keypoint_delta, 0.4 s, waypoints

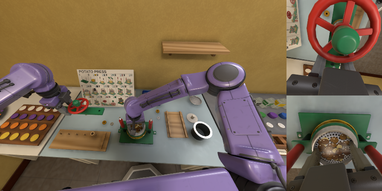R -43 563 247, 0 100 0, 99 0 16, 71. L -366 404 262, 0 100 0, -4 0 -100, 35. Base. Head -6 49. Camera 669, 0 75 66, 100 0 0

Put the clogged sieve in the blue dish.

R500485499496501500505501502 L499498500504501535501501464 B500500500 E500500
